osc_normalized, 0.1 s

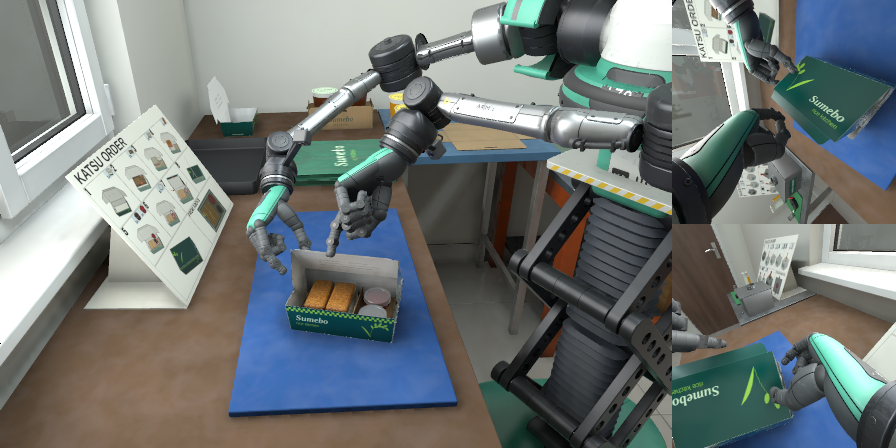R 568 -225 113, -17 68 -71, 97 25 1, 25, tips 15 19 124, 15 75 126, 6 44 74, -10 40 66, -21 39 60. L 516 -84 195, 38 59 -72, -62 74 27, 0, tips 33 -78 95, 29 -110 121, 6 -40 64, -9 -37 59, -22 -38 55. Base. Camera 861 429 568, -44 -76 -48, -86 51 -3

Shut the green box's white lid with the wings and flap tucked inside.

[0.000, 0.000, 0.000, 0.000, 0.000, 0.000, 0.49, 0.000, 0.000, 0.000, 0.000, 0.000, 0.000, 0.000, 0.000, 0.000, 0.000, 0.000, 0.000, 0.000, 0.000, 0.000, 0.001, 0.000, -0.015, -0.007, 0.007, 0.000, 1.00, 0.000, 0.000, 0.000, 0.000, 0.000, 0.000, 0.000, 0.000, 0.000, 0.000, 0.000, 0.000, 0.000, 0.000, 0.000, 0.000, 0.000, 0.000]
